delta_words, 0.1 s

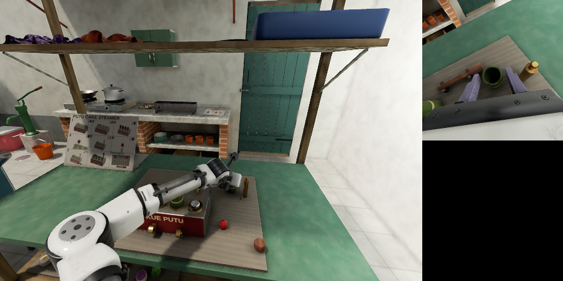R 89 473 621, 32 68 66, 90 0 -43, 56. Base. Head 20 24. Camera 540, 0 41 91, 100 0 0

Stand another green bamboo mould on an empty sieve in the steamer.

R right 2 down 7 away 3 B500500500
